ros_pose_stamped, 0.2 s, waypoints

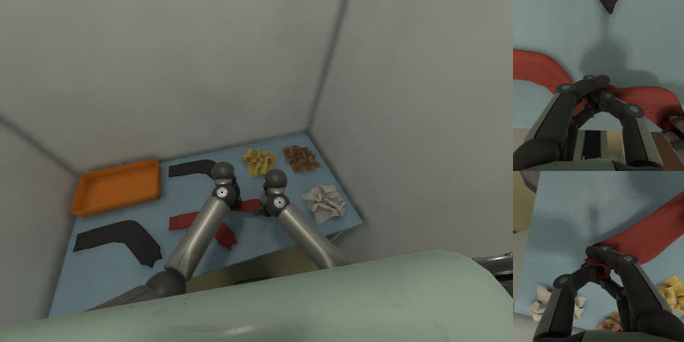R 439 -120 886, 1 1 -100, 74 67 1, 0, tips 0 -2 144, 23 -8 141, 0 15 149, -23 -10 141. L 490 43 885, -1 1 -100, 8 -100 -1, 0, tips 0 -2 140, 23 6 141, 0 -16 149, -23 7 140. Base. Head -9 54. Camera 126 -13 1624, 57 -9 -81, -15 -99 0
right_pose: {position: {x: 0.4389, y: -0.1197, z: 0.8860}, orientation: {x: 0.405, y: 0.914, z: 0.006, w: 0.005}}
right_gripper: {position: 0.0000}
right_thumb: {thumb_x: 0.0000, thumb_y: -0.0017, thumb_z: 0.1436}
right_index: {index_x: 0.0230, index_y: -0.0083, index_z: 0.1414}
right_middle: {middle_x: 0.0000, middle_y: 0.0153, middle_z: 0.1493}
right_ring: {ring_x: -0.0230, ring_y: -0.0099, ring_z: 0.1408}
left_pose: {position: {x: 0.4896, y: 0.0433, z: 0.8851}, orientation: {x: -0.999, y: -0.041, z: 0.003, w: 0.005}}
left_gripper: {position: 0.0000}
left_thumb: {thumb_x: 0.0000, thumb_y: -0.0017, thumb_z: 0.1401}
left_index: {index_x: 0.0230, index_y: 0.0064, index_z: 0.1408}
left_middle: {middle_x: 0.0000, middle_y: -0.0156, middle_z: 0.1492}
left_ring: {ring_x: -0.0230, ring_y: 0.0071, ring_z: 0.1403}
base: {forward: 0.0000, left: 0.0000, turn_left: 0.000}
head: {pan: -0.152, tilt: 0.948}

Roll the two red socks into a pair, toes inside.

right_pose: {position: {x: 0.4388, y: -0.1199, z: 0.8860}, orientation: {x: 0.404, y: 0.915, z: 0.008, w: 0.006}}
right_thumb: {thumb_x: 0.0000, thumb_y: 0.0197, thumb_z: 0.1285}
right_index: {index_x: 0.0230, index_y: -0.0100, index_z: 0.1405}
right_middle: {middle_x: 0.0000, middle_y: -0.0083, middle_z: 0.1400}
right_ring: {ring_x: -0.0230, ring_y: -0.0107, ring_z: 0.1404}
left_pose: {position: {x: 0.4896, y: 0.0431, z: 0.8852}, orientation: {x: -0.999, y: -0.041, z: 0.003, w: 0.005}}
left_thumb: {thumb_x: 0.0000, thumb_y: -0.0153, thumb_z: 0.1309}
left_index: {index_x: 0.0230, index_y: 0.0068, index_z: 0.1405}
left_middle: {middle_x: 0.0000, middle_y: 0.0077, middle_z: 0.1397}
base: {forward: 0.0002, left: 0.1651, turn_left: 0.002}
